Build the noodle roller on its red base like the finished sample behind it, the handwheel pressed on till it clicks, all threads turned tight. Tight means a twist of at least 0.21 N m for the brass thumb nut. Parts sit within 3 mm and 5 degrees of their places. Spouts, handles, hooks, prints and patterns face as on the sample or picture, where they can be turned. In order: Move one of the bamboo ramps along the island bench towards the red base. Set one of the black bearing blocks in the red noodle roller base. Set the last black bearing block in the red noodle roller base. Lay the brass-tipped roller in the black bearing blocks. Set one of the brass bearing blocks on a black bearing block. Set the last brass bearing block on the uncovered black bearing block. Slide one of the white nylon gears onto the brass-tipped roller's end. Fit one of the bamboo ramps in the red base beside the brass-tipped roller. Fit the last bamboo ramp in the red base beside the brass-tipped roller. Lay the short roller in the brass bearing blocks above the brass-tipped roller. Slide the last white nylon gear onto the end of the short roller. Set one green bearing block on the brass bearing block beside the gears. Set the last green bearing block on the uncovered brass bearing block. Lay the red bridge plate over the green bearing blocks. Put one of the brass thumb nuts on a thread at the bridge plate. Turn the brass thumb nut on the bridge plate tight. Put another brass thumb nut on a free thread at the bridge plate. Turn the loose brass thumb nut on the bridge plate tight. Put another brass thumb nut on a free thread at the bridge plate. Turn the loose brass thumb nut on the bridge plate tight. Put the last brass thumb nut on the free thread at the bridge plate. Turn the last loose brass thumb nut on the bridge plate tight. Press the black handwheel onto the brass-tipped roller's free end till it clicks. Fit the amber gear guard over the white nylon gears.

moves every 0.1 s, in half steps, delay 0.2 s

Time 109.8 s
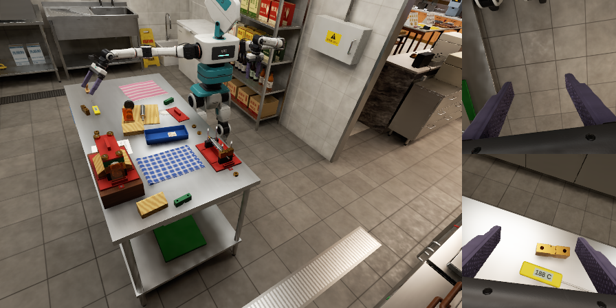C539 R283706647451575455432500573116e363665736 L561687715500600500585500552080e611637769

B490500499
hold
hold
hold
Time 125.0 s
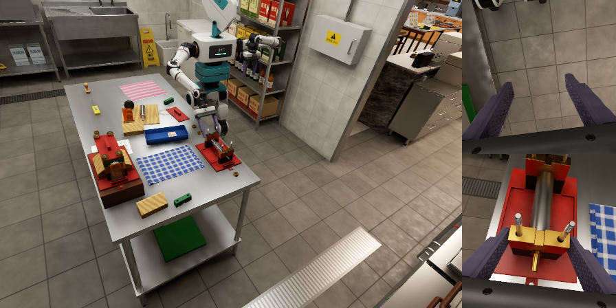C539 R494730572534575443414500448088e424666667 L557687721500600500585500552080e609638773

hold
R500502500500500500512
hold
hold
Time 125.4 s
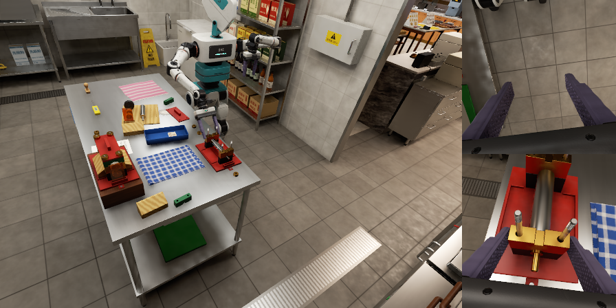C539 R494730572534575443414500448088e424666667 L557687721500600500585500552080e609638773

hold
R498502501
hold
hold
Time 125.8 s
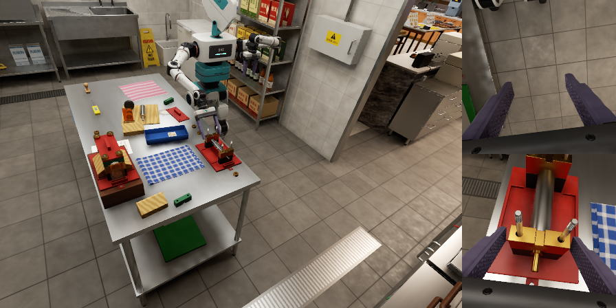C539 R494730571534575443414500448100e424666667 L557687721500600500585500552080e609638773

hold
hold
hold
R500502500
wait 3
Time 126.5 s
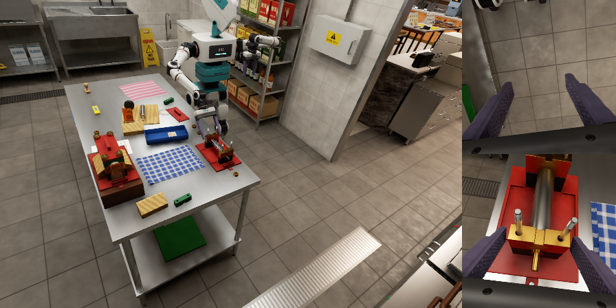C539 R494731572534575443414500448100e424666667 L557687721500600500585500552080e609638773

R500474500
R500442500e493468498
R500414500
R495404504501500502464
R469418516504502502500
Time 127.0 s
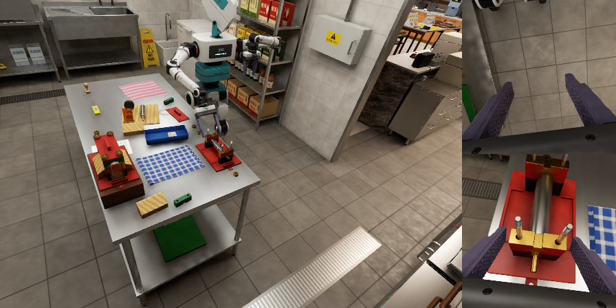C539 R494722572534575443414500448100e422661667 L557687721500600500585500552080e609638773

R440440532508502503500
R417466541510504505500
R406484548511504506500
R402494549512506508500
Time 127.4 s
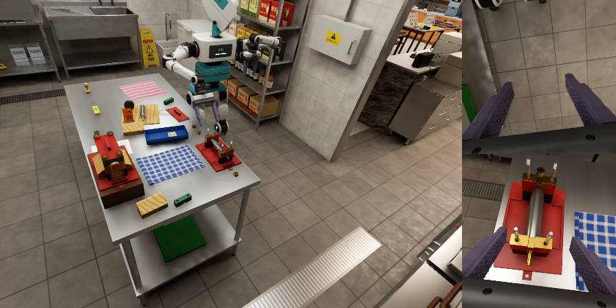C539 R485706576532577445414500450076e411654670 L557687721500600500585500552080e609638773

R402494549514506507500
R400496550514504507500
R402496552514504507500
R402496552514506507500
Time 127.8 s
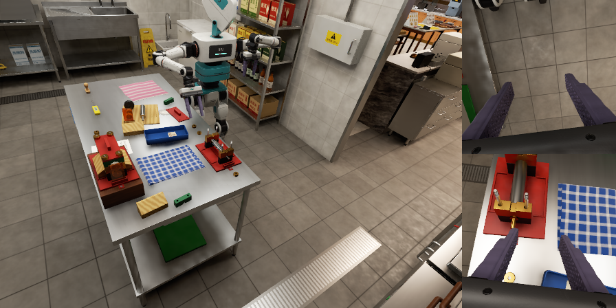C539 R463704587526583451411500454064e395654678 L557687721499600500585500552080e609638773

R400496550514506507500
R400496550514506507500
R400498550514506507500
R402498552514504507500
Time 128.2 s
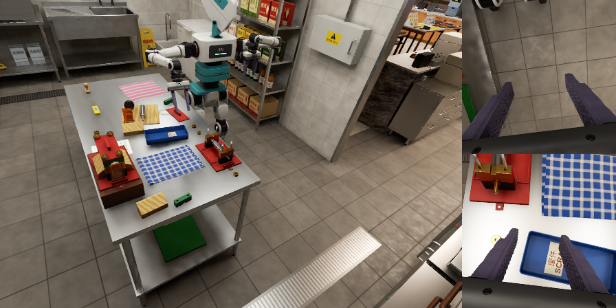C539 R442703598520589458410500457064e383655688 L557687721500600500585500552080e609638773

R403498551514504507500
R403502551515506505500
R403504551515506505500
R402508552514506507500
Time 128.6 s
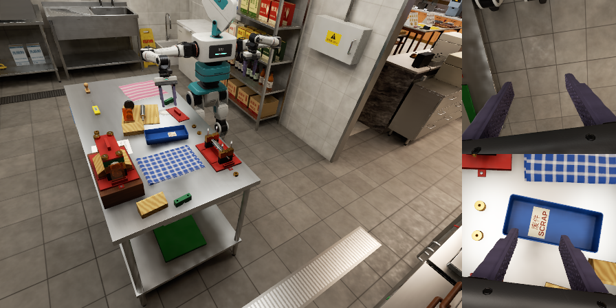C539 R420702610514593466408500461064e374657698 L557687721500600500585500552080e609638773

R403514551514506507500
R405520549514506507500
R405526549512506505500e481516538 Le500498500
R408532549512506505500
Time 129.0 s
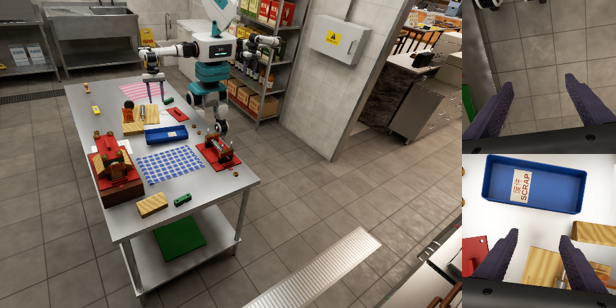C539 R398705621509597476406500465064e368658708 L557687721500600500585500552080e609638773

R409538548512506505500
R409542548512504505500
R411544547512504505500
R415550546512506505500
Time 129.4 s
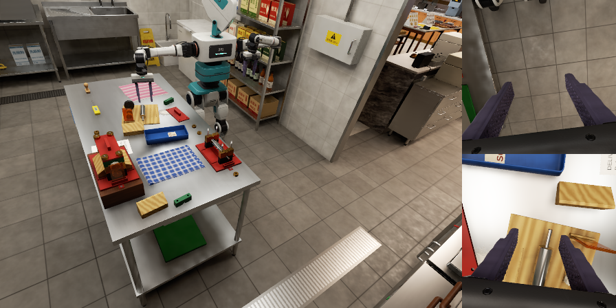C539 R377712632505599484405500469064e365661716 L557687721500600500585500552080e609637773

R416552544511506504500e493506519
R418554543511504504500e496512517
R421554540511504504500
R436548533508504503500
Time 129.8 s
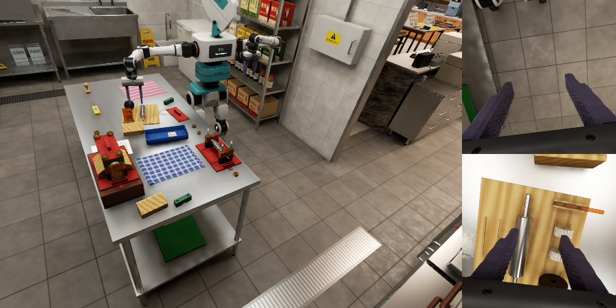C539 R358723642502600493404501472064e363663721 L557688721500600500585500552080e609638773

R453536525505504503500
R475518514503502503500
R491506505501500502500
hold
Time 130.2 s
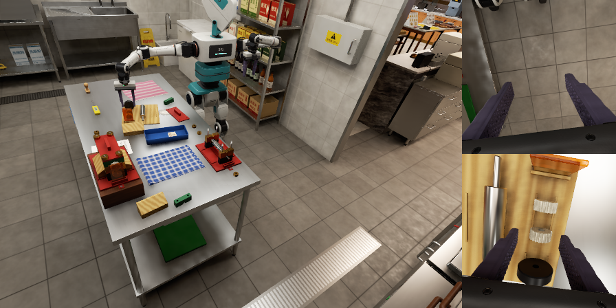C539 R346733649501600499403500475064e363662722 L557687721500600500585500552080e609637773

hold
hold
hold
R503518497
R506538498501502502500
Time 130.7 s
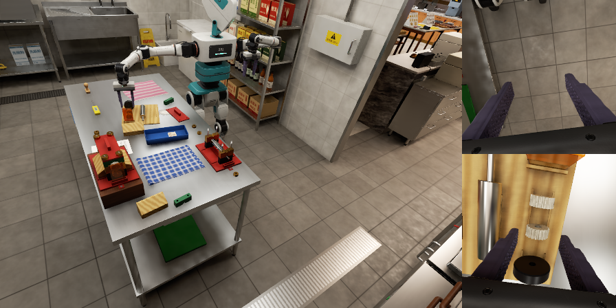C539 R345733649500600499403500475064e363662722 L557687721500600500585500552080e609637773

R504548499
R502548499
R500540500
R500528500
